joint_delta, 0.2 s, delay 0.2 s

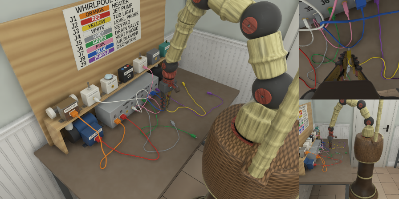R joints 16 31 39 91 11 19 -12, 538 -124 921, 3 6 -100, -25 -97 -6, 13. Torso joints 416. Base. Camera 1 693 1777, 48 -60 -64, -78 -62 -1

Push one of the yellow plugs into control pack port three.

R363489500521524483613487 B500500500
